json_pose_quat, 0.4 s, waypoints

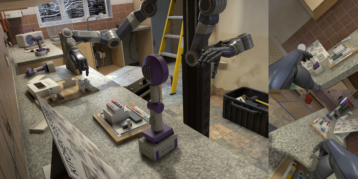R 533 -344 1046, 0 0 -100, 10 100 0, 40, tips 15 9 124, 15 84 125, 6 44 74, -10 40 66, -22 39 59. L 313 307 1092, 62 -17 -76, -73 21 -65, 96, tips 15 12 123, 21 -106 124, 4 -106 125, -13 -107 122, -28 -104 102. Base. Camera 1158 767 1402, -62 -69 -37, -71 70 -10
{"right": {"position": [0.533, -0.344, 1.046], "rotation": [0.001, 0.048, 0.999, 0.001], "gripper": 0.040, "thumb": [0.015, 0.009, 0.124], "index": [0.015, 0.084, 0.125], "middle": [0.006, 0.044, 0.074], "ring": [-0.010, 0.040, 0.066], "little": [-0.022, 0.039, 0.059]}, "left": {"position": [0.313, 0.307, 1.092], "rotation": [0.210, -0.568, 0.748, -0.272], "gripper": 0.096, "thumb": [0.015, 0.012, 0.123], "index": [0.021, -0.106, 0.124], "middle": [0.004, -0.106, 0.125], "ring": [-0.013, -0.107, 0.122], "little": [-0.028, -0.104, 0.102]}, "base": [0.000, 0.000, 0.000]}

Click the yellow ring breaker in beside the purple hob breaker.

{"right": {"position": [0.535, -0.344, 1.045], "rotation": [0.000, 0.048, 0.999, 0.000], "thumb": [0.015, 0.010, 0.124], "index": [0.015, 0.085, 0.125], "middle": [0.007, 0.044, 0.074], "little": [-0.021, 0.039, 0.059]}, "left": {"position": [0.315, 0.308, 1.092], "rotation": [0.209, -0.568, 0.748, -0.272]}, "base": [-0.041, -0.052, 0.002]}
